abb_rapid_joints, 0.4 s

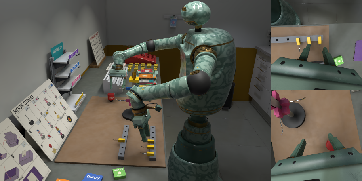R joints 81 35 -87 80 -103 76 -72, 540 -123 933, 0 43 -90, 100 1 0, 77. L joints 98 80 -115 110 116 -99 45, 333 443 917, -23 7 -97, 28 96 1, 42. Torso joints 359. Base. Camera 327 1412 1549, 5 -92 -38, -100 -6 0
T_ROB_R: MoveAbsJ [80.7,34.8,-87.4,79.8,-103.2,76.0,-72.3], vmax, fine, tool0;
T_ROB_R: g_MoveTo 76.5;
T_ROB_L: MoveAbsJ [98.2,79.5,-115.3,110.1,115.8,-98.6,45.3], vmax, fine, tool0;
T_ROB_L: g_MoveTo 42.4;
Set_torso [358.9];
Set_base [0.0,0.0,0.0];

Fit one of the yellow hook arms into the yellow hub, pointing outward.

T_ROB_L: MoveAbsJ [94.2,79.2,-116.1,102.8,116.2,-91.9,50.2], vmax, fine, tool0;
Set_base [0.1,0.2,0.0];
